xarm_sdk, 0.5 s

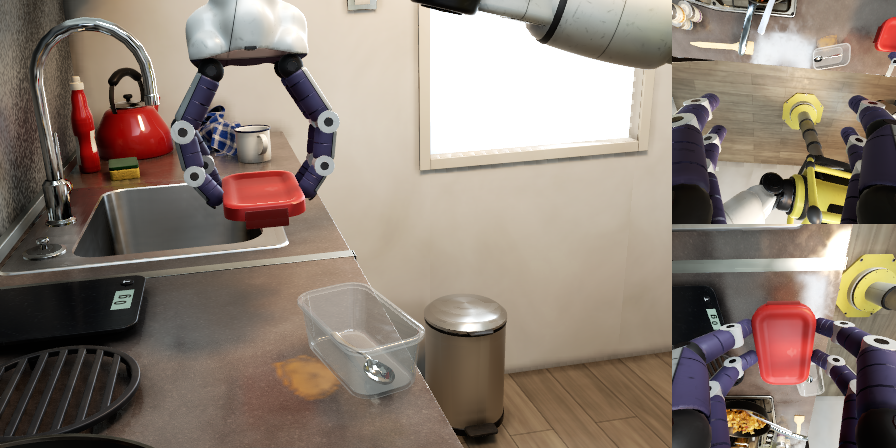R 792 84 155, -2 11 -99, -97 -23 0, 91, tips 29 -58 234, 29 58 234, -29 58 234, -29 -58 234. L 507 445 454, 0 0 -100, 30 -95 0, 202, tips 29 117 235, 29 -117 234, -29 -117 234, -29 117 234. Camera 632 952 384, 7 -95 -31, -100 -6 -5
right.set_servo_cartesian([792.2, 84.4, 155.3, -179.8, 6.3, -76.7])
right.set_gripper_position(384)
right.move_thumb(29.5, -58.3, 234.2)
right.move_index(29.5, 58.5, 234.2)
right.move_middle(-29.5, 58.5, 234.2)
right.move_ring(-29.5, -58.3, 234.2)
left.set_servo_cartesian([507.1, 445.0, 453.7, 180.0, 0.0, 17.4])
left.set_gripper_position(850)
left.move_thumb(29.5, 116.9, 234.5)
left.move_index(29.5, -116.9, 234.5)
left.move_middle(-29.5, -116.9, 234.5)
left.move_ring(-29.5, 116.9, 234.5)

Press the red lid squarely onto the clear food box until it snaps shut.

right.set_servo_cartesian([792.2, 84.5, 178.3, -179.7, 6.3, -76.6])
right.set_gripper_position(321)
right.move_thumb(29.5, -37.6, 230.6)
right.move_index(29.5, 28.0, 228.4)
right.move_middle(-29.5, 27.9, 228.4)
right.move_ring(-29.5, -27.7, 228.4)
left.set_servo_cartesian([507.0, 445.3, 476.5, 180.0, 0.0, 17.4])
